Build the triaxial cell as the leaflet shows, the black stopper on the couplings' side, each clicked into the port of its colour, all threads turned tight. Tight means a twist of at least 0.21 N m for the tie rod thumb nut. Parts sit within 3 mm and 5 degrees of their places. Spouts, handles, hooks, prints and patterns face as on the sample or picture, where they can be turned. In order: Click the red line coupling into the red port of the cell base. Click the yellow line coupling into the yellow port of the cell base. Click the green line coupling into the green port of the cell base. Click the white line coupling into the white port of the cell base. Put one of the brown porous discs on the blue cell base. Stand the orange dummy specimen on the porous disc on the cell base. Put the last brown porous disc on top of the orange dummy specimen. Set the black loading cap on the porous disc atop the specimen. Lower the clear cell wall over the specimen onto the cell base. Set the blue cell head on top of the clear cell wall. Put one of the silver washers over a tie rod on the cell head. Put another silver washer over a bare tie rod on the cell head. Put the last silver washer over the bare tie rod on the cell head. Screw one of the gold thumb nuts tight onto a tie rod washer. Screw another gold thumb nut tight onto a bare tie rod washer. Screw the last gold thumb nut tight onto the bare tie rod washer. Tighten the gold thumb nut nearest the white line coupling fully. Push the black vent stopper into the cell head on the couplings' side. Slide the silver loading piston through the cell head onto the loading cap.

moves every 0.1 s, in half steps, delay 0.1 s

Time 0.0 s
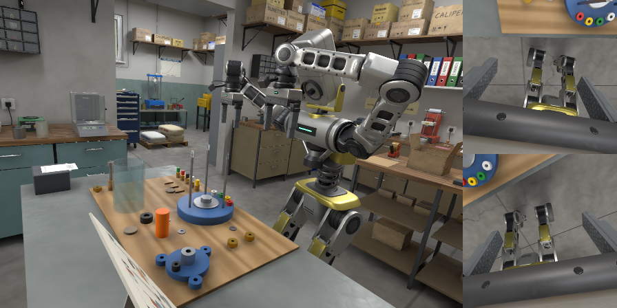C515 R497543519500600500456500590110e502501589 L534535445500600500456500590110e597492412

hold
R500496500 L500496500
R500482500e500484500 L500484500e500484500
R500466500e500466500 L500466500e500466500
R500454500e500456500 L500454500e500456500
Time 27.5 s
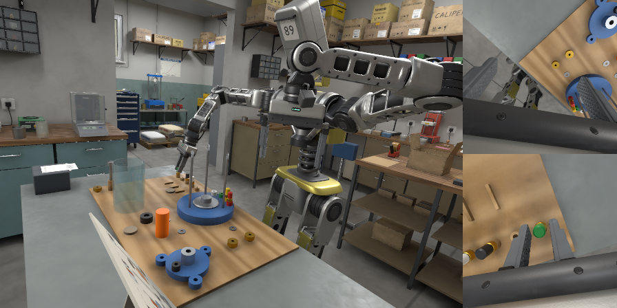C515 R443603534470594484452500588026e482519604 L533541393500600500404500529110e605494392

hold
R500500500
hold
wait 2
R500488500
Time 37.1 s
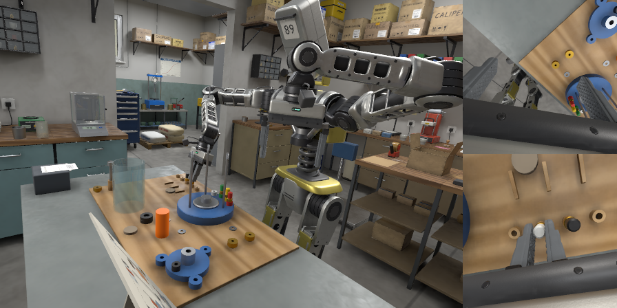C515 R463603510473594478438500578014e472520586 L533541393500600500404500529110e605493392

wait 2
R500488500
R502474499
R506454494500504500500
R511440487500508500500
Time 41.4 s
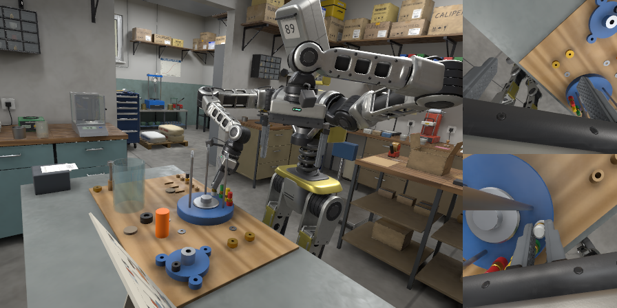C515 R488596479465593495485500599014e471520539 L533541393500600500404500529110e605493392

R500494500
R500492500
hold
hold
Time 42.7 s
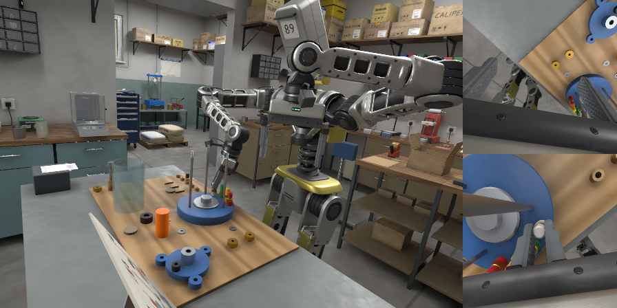C515 R487596479466594495485500599014e470520539 L533541393500600500404500529110e605493392

R500500500500500500507
hold
hold
R500496500
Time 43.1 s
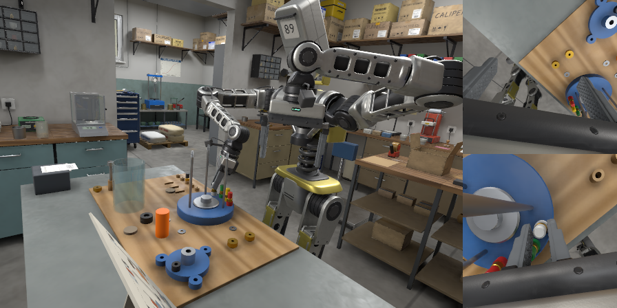C515 R487596479466594495485500599021e470520539 L533541393500600500404500529110e605493392

R500482500
R500464500
R500440500
R500420500500500500531
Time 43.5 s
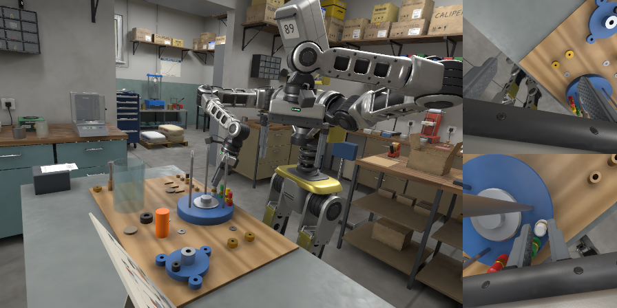C515 R487590479466594495485500599021e470515540 L533541393500600500404500529110e605493392

R500402500
R501392502
R499390503
R497394502502502499500
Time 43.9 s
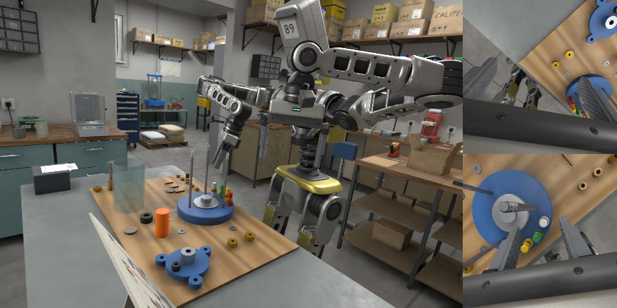C515 R488569479466594494485500599052e470503544 L533541393500600500404500529110e605493392

R492408502502506499500
R487428505501512497500
R475462509501520495500
R468490512500528493500
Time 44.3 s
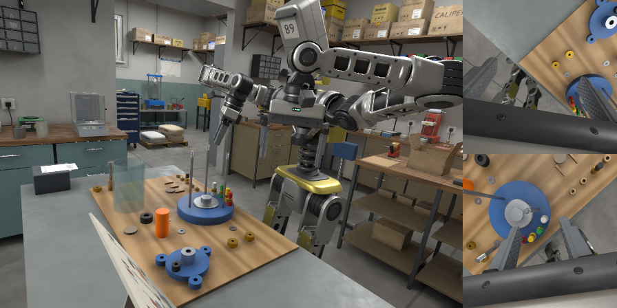C515 R485551480467594497492500600052e471496546 L533541393500600500404500529110e605493392

R464502514499530491500
R465504515499530491500
R469514513499528494500
R470528512499526494500
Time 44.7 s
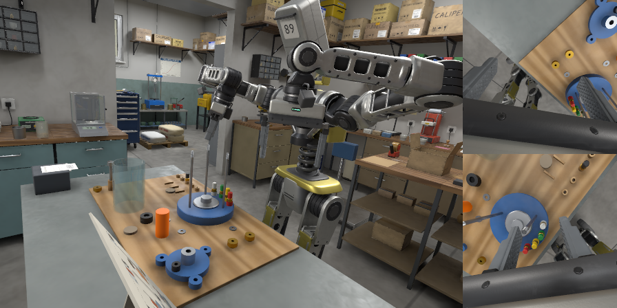C515 R478551483474596504514500599052e470498550 L533541393500600500404500529110e605493392

R466544513499530494500
R458558515498534492500
R456564516497536490500
R456564516495538491500
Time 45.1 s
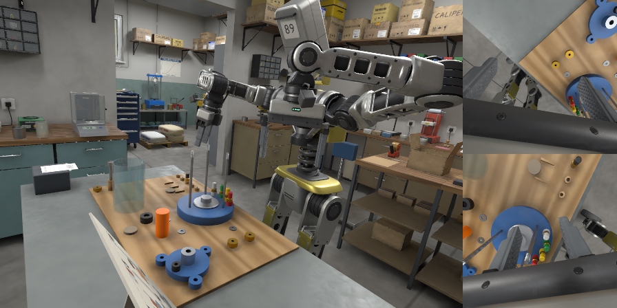C515 R470561486480598508536500593052e469505553 L533541393500600500404500529110e605493392

R456564516495538491500
R458566515493536492500
R458566515493536492500e497528515
R458564515493538492500e498528513
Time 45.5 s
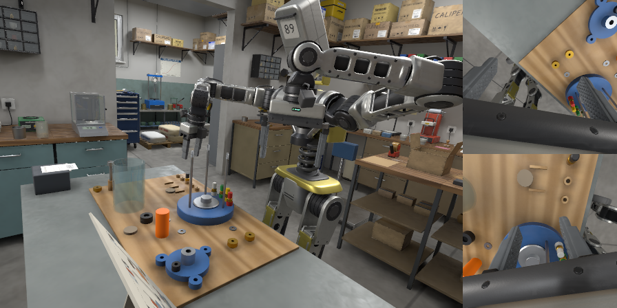C515 R461576489489599508561500580052e468513557 L533541393500600500404500529110e605493392

R455562514493538492500
R455562514493536495500
R457560513493536495500
R459560512491536496500
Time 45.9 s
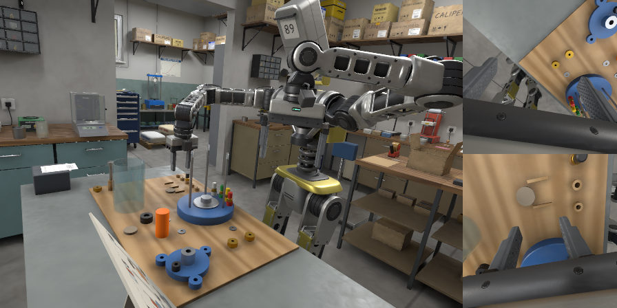C515 R451589493496600505580500560052e467520559 L533541393500600500404500529110e605493392

R462562510491532496500
R468560509494526497500
R482548505497514499500
R494532501
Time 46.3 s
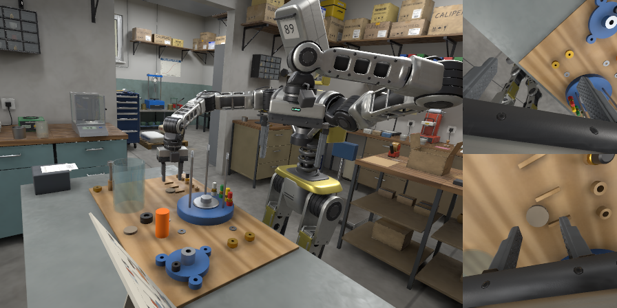C515 R444602495500600500591500541052e468527559 L533541393500600500404500529110e605493392

R500516500
R502504499500500500500
hold
hold
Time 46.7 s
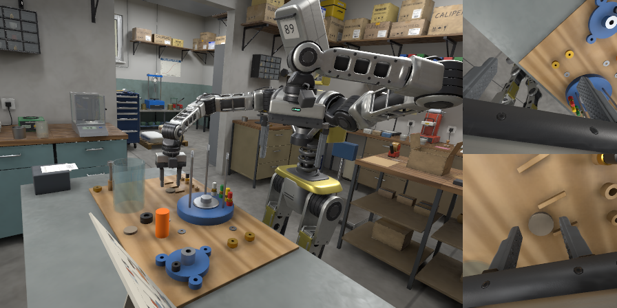C515 R444605495500600500592500540052e468528559 L533541393500600500404500529110e605493392

R500500500
hold
R500508500
R500520500
R500526500
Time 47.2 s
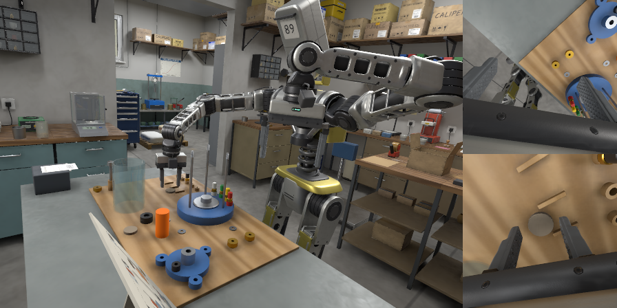C515 R444607495500600500592500540052e469529559 L533541393500600500404500529110e605493392

R500524500
R500516500
R500508500
hold
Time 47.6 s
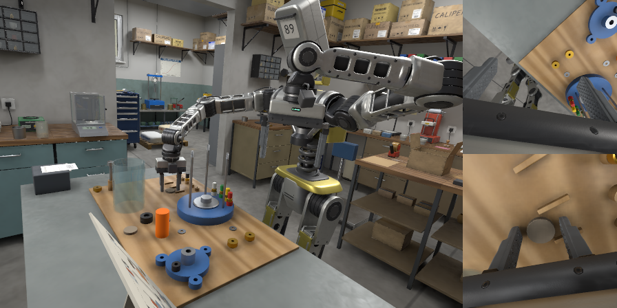C515 R444611495500600500592500540052e469531558 L533541393500600500404500529110e605493392

R500500500500500500460
R500500500500500500460
R500500500500500500460
hold
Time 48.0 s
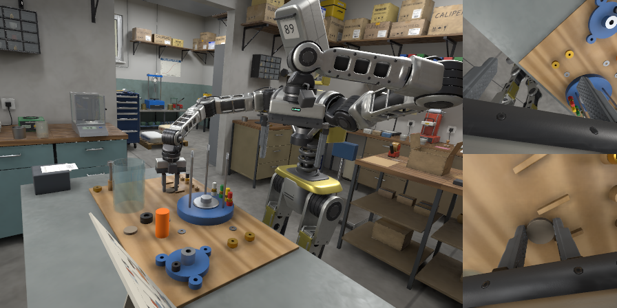C515 R444611495500600500592500540036e469531558 L533541393500600500404500529110e605493392

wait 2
R500488500
R502476499
R504458495498494501500
R510446490500484500500
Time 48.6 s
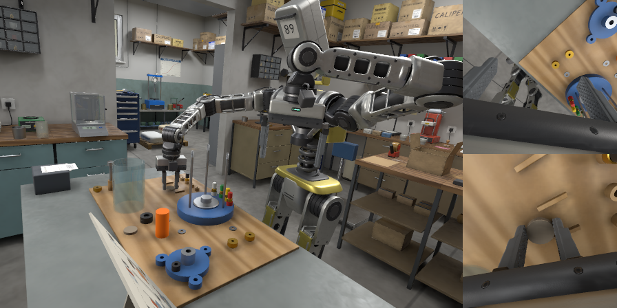C515 R444606494499600500591501542036e468529559 L533541393500600500404500529110e605493392

R520446482500474500500
R525454476500466500500
R527460475500464500500
R527464475502464499500
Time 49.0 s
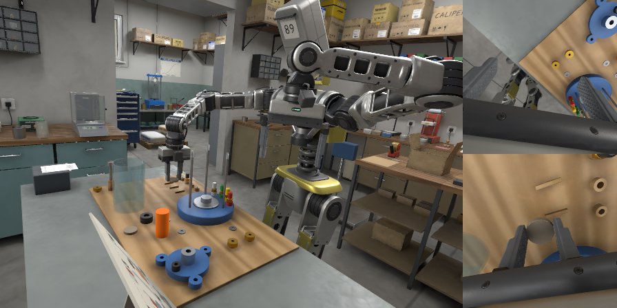C515 R449595490499600500579501561036e468524558 L533541393500600500404500529110e605493392

R527466475502462499500
R527466475500462500500
R527466475499462498500
R526468473499464498500
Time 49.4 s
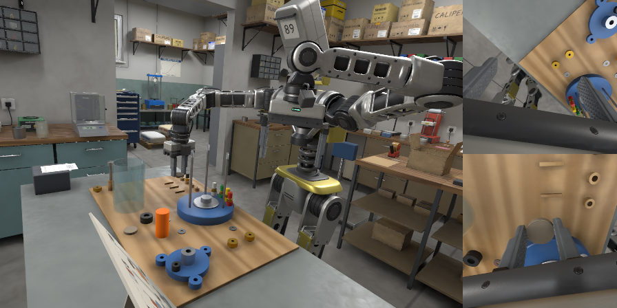C515 R455588485500600500559500581036e468521555 L533541393500600500404500529110e605493392

R526470473500464500500
R527470475500464500500
R527470475500464500500
R527472475500462500500
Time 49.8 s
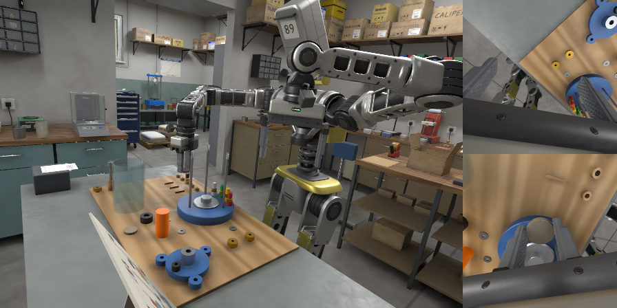C515 R461581479500600500535500594036e468518550 L533541393500600500404500529110e605493392

R529474474500462500500
R527476475500464500500
R527478475500464500500
R526482473500464500500
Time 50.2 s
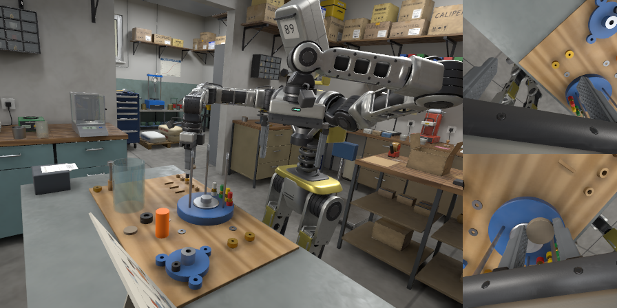C515 R467576474500600500508500600036e469515546 L533541393500600500404500529110e605493392

R526484473500462500500
R527486475500462500500
R527488475500464500500
R527490475500464500500e508488477
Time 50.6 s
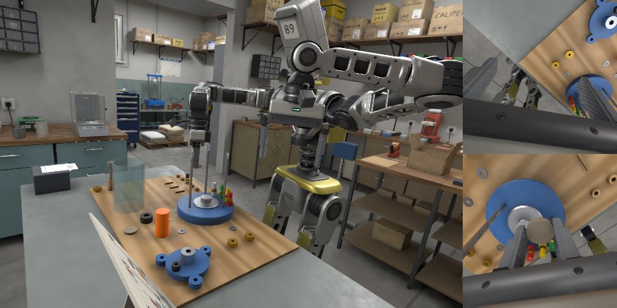C515 R472573468500600500480500598036e470514540 L533541393500600500404500529110e605493392

R527490475500464500500
R526494473500464500500
R526502473500462500500
R525518476500464500500
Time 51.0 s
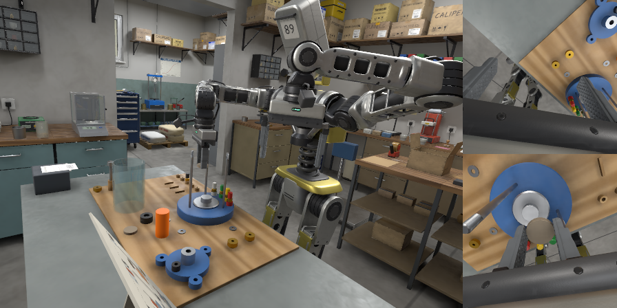C515 R478572462500600500453500588036e472513534 L533541393500600500404500529110e605493392

R523548480500470500500
R518574483500476500500
R510582490498486501500
R502576496498494501500
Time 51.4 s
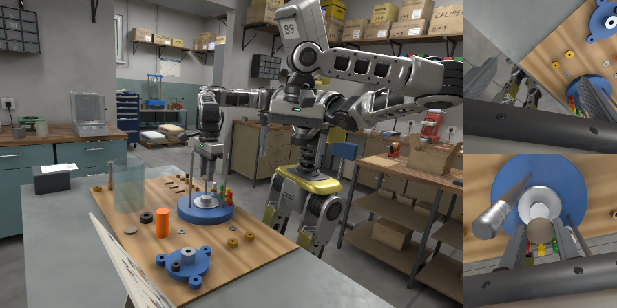C515 R482585459500600500438500579036e474520530 L533541393500600500404500529110e605493392

R500556500
R500534500
R500514500
hold
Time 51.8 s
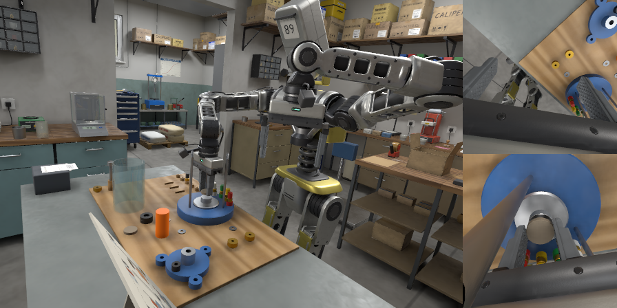C515 R482594459499600500438500578036e475525529 L533541393500600500404500529110e605493392

hold
hold
R500506500
R498514501
R501516502
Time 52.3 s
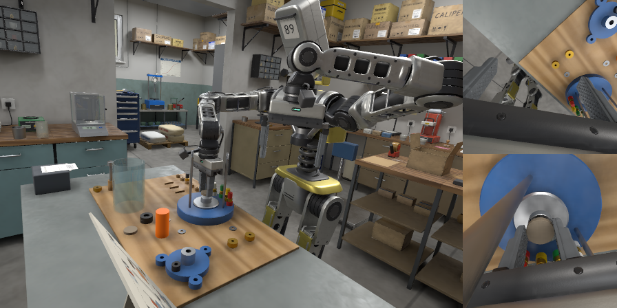C515 R482595459500600500438500578036e475525529 L533541393500600500404500529110e605493392

R500512500
R500508500
hold
R500502500502500499500
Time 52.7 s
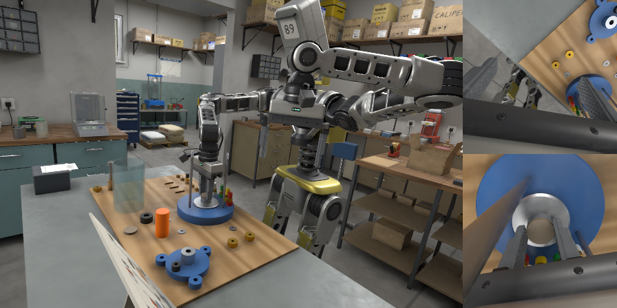C515 R482597459499600500438500578036e475526529 L533541393500600500404500529110e605493392

hold
hold
R500502500500500500511
hold
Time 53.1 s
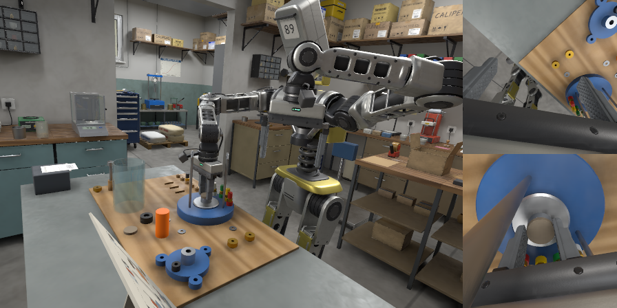C515 R482597459500600500438500578041e475526529 L533541393500600500404500529110e605493392

hold
hold
R500498500 L500500500500500500460
R500488500 L501508495500498500460
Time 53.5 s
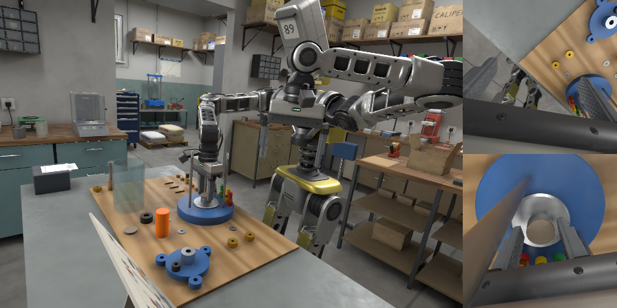C515 R482597459500600500438500578047e475526529 L533541393500600500404500529092e605493392

R500472500 L506518487500496500460
R500448500 L513534474500492500500e512528493
R500424500 L518548462500488500500e516540491
R498406504 L522562450500484500500e520550491
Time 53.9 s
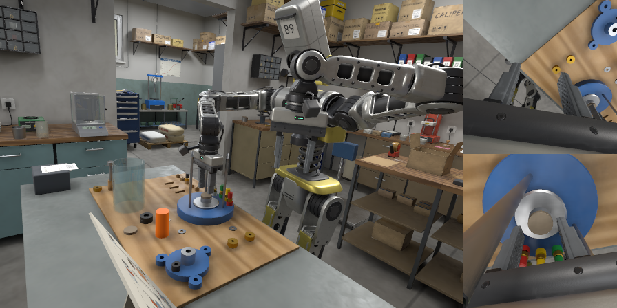C515 R482587459500600500438500578047e474521530 L535547388500600501403500523052e607498391

R498396508500502500500 L525572444500482500500e522546494
R494392517500506500500 L529576442500480500500e524540498
R491396528500510500500 L529576442498480501500e521534500
R481410548500516500500 L528576440498482501500
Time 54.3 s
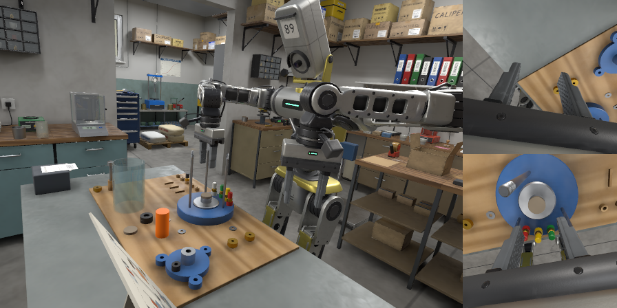C515 R481564462499600500441500581047e472509534 L541563375500600501400500509052e612507390

R475428565502522499500 L526576441499482498500
R469446582501528497500 L524566449499484498500
R465460592500532500500 L520554459498486501500
R463472600500534500500 L515538470498490501500
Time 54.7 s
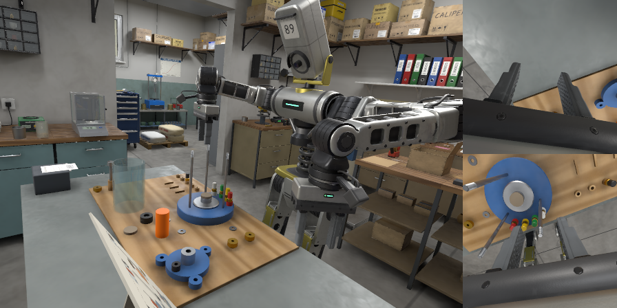C515 R474551479500600500458500591047e469503551 L546578364500600500400500497052e612511390

R462480603502536499500 L510524481500494500500
R462486603502536499500e504494599 L502510492
R461486601500534500500e512492597 L499502498
R462486603500534500500
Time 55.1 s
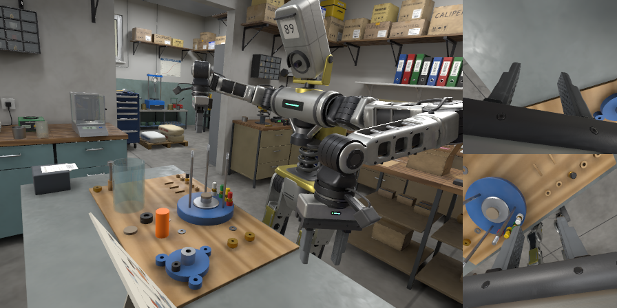C515 R466547501500600499483501599047e470502573 L547581361500600500400500494052e612511390

R464486602502534499500
R464486602502534499500
R462486603502536499500 L500500500
R462486603500536500500
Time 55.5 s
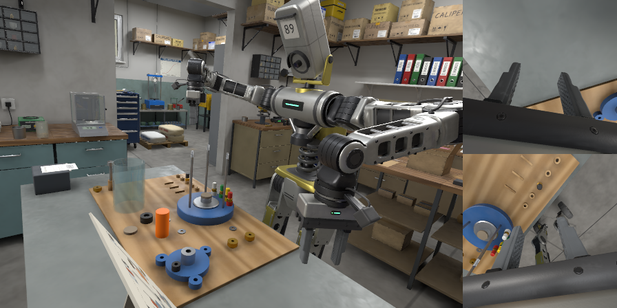C515 R458544523500600500509500600047e476504592 L547581361500600500400500494052e612511390

R463486600501534502500
R467488588503530501500
R473490573502526499500
R479492551500518500500
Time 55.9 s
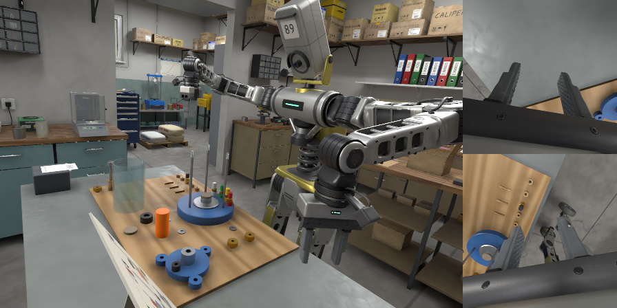C515 R452542542500600500532500595047e483507604 L547581361500600500400500494052e612511390

R486496531500510500500
R495498515
hold
hold
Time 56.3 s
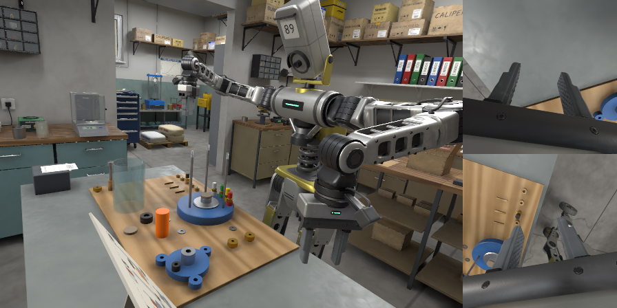C515 R450541547500600500536500593047e484507607 L547581361500600500400500494052e612511390

hold
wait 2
B500500494
B500500482
R500500500500502500500 B500500469
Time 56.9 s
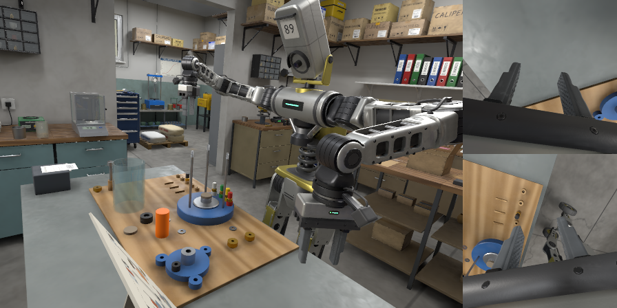C515 R451541549500600500538500592047e486507609 L544581362500600500400500497052e609511389

R499502503 B500500458
L498500501 B500500448
R501500502 L497500502 B500500439
R501500502 B500500431
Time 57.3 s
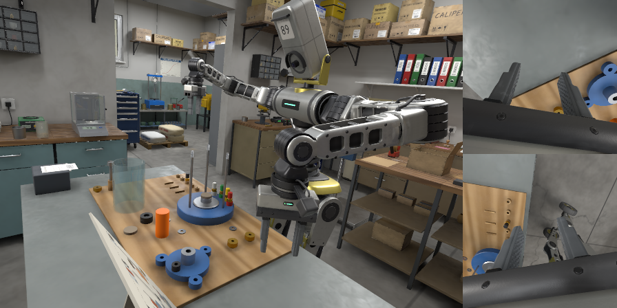C515 R457541569500600500552500585047e501507622 L521581369500600500401500512052e589511386

B500500426
R501500502 B500500423
L500500500 B500500423
B500500424
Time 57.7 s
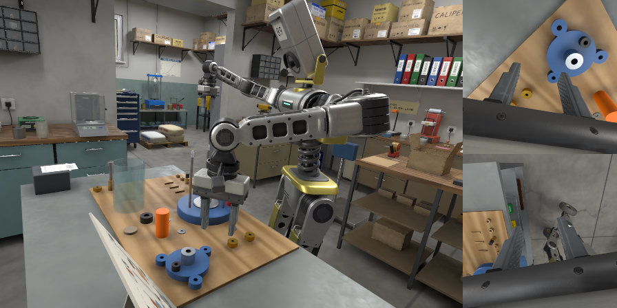C515 R472541595500600500570500571047e527508637 L489581387500600500406500534052e559511388

B500500428
B500500434
B500500441
B500500450
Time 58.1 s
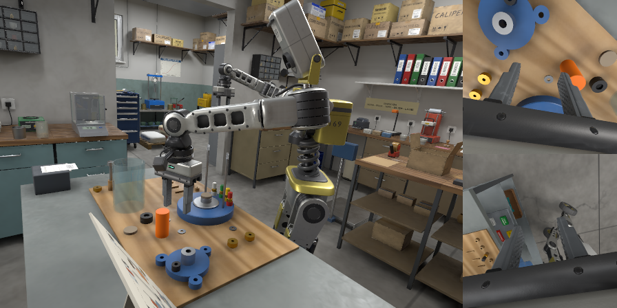C515 R490541615500600500583500556047e552508645 L464581408500600500415500552052e533511394

R499500498 L501500497 B500500461
B500500473
L501500497 B500500486
R496500498 L501500497
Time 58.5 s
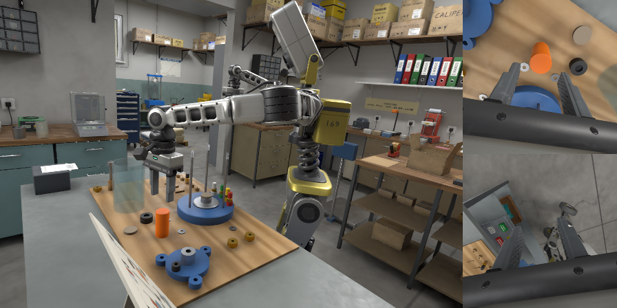C515 R499541623500600500588500548047e563508647 L455581418500600500420500559052e523511399

hold
hold
R501500502
hold
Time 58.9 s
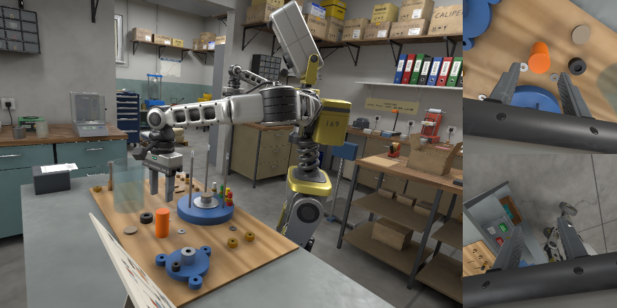C515 R498541622500600500588500548047e563507647 L455581417500600500419500559052e523511398

hold
hold
L500506500
L500514500
L500526500
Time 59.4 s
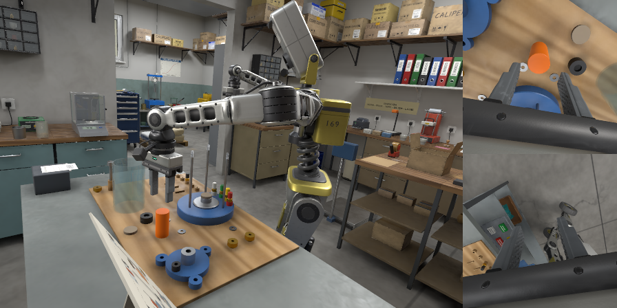C515 R498541623500600500588500548047e563507647 L455582418500600500419500559052e523511399

L501532502
L503528501
L502518499
hold
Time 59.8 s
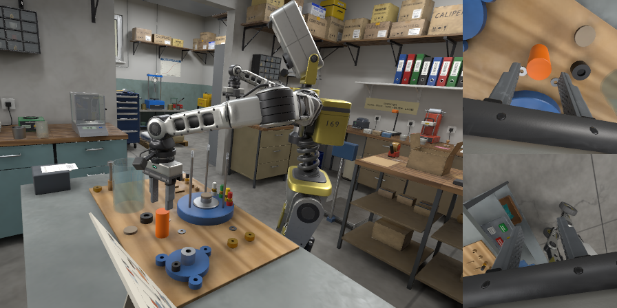C515 R498541623500600500588500548047e563507647 L456588418500600500419500559052e522512399

L500502500
hold
hold
L500512500
L500522500
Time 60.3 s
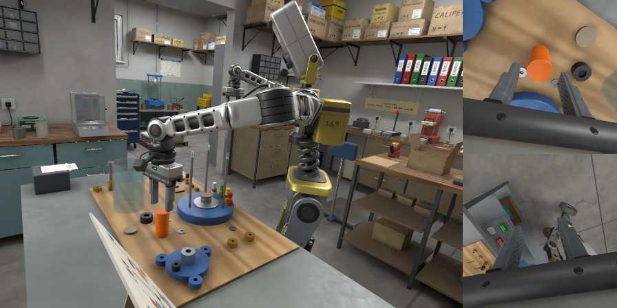C515 R498541623500600500588500548047e563507647 L455589418500600500419500559052e522512399

L500534500
L500540500
L500534500
L500522500
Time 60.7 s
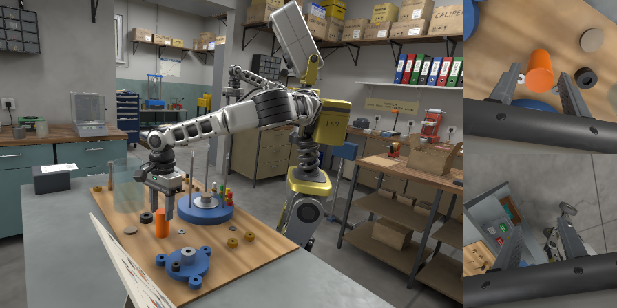C515 R498541623500600500588500548047e563507647 L456597418500600500419500559052e520514400

L500510500
hold
hold
L500500500500500500477
hold
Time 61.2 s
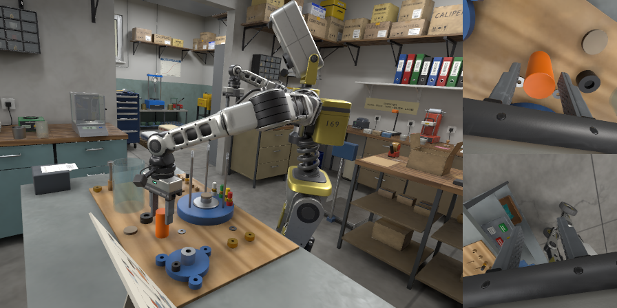C515 R498541623500600500588500548047e563507647 L456598418500600500419500559052e519514400

hold
hold
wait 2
L500488500
L500474500
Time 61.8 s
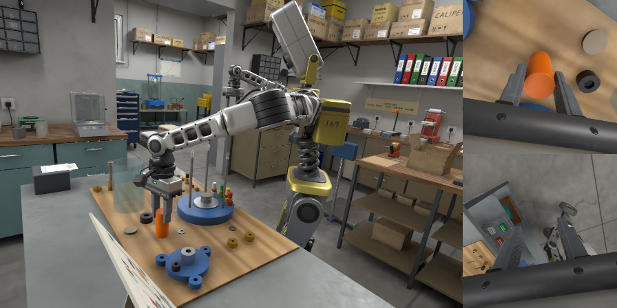C515 R498541623500600500588500548047e563507647 L456598418500600500419500559037e520514400

L499452503
L502432503
L507414512500502500500
L514402520500504500500
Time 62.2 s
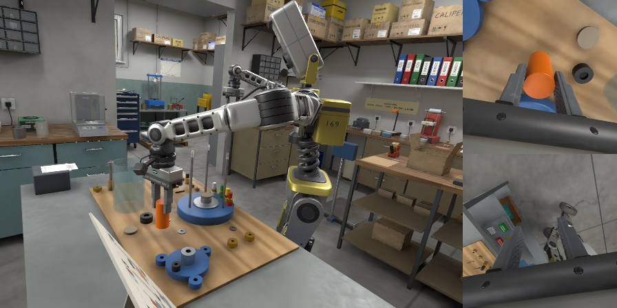C515 R498541623500600500588500548047e563507647 L456586418500600500420500559037e524512398

L521400532500506500500
L527402542500508500500
L530406548500510500500
L533410550500510500500
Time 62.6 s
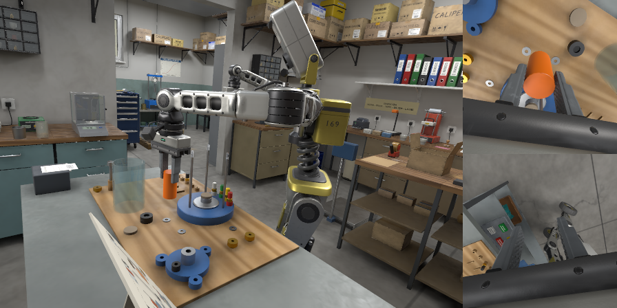C515 R498541623500600500588500548047e563507647 L461565426499600500423500563037e527511397

L535412553499510498500
L534414554501510497500
L532422551502508499500
L529436546500508500500
